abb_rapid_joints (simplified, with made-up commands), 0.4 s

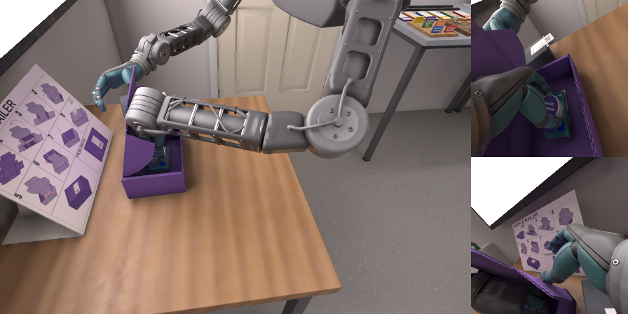R joints 23 25 -47 96 27 -20 78, 575 41 877, 15 90 -41, 99 -12 10, 52, tips 13 17 124, 21 84 126, 4 84 126, -12 85 122. L joints 33 38 -47 91 77 -64 -52, 504 135 769, 1 0 -100, -15 99 -1, 47, tips 16 -10 124, 22 -70 125, 4 -74 125, -13 -67 121. Torso joints 327. Base. Camera 501 725 1275, -26 -67 -69, -94 34 2
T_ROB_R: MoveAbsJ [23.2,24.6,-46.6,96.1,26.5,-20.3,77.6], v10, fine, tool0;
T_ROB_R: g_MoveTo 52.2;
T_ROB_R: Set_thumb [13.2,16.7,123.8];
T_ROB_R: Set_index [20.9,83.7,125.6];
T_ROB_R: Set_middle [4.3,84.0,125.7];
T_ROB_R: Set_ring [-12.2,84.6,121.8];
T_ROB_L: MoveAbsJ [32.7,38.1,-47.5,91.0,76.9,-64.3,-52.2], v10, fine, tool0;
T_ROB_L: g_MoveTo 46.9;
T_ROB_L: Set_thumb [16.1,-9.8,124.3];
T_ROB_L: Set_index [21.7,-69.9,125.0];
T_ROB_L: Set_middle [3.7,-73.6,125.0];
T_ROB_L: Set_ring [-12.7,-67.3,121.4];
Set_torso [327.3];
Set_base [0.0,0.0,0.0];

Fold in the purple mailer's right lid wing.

T_ROB_R: MoveAbsJ [27.1,18.4,-45.0,95.9,22.5,-37.5,81.0], v80, fine, tool0;
T_ROB_R: g_MoveTo 66.6;
T_ROB_R: Set_thumb [18.2,2.7,123.8];
T_ROB_R: Set_index [20.9,83.9,125.6];
T_ROB_R: Set_ring [-12.2,84.3,121.8];
T_ROB_L: MoveAbsJ [32.1,38.0,-47.7,90.7,76.7,-63.6,-52.5], v20, fine, tool0;
T_ROB_L: g_MoveTo 31.9;
T_ROB_L: Set_thumb [16.7,-39.4,119.3];
T_ROB_L: Set_index [20.4,-55.0,121.2];
T_ROB_L: Set_middle [4.6,-65.4,122.9];
T_ROB_L: Set_ring [-12.3,-64.0,120.7];
Set_torso [326.1];
Set_base [0.1,0.0,0.0];
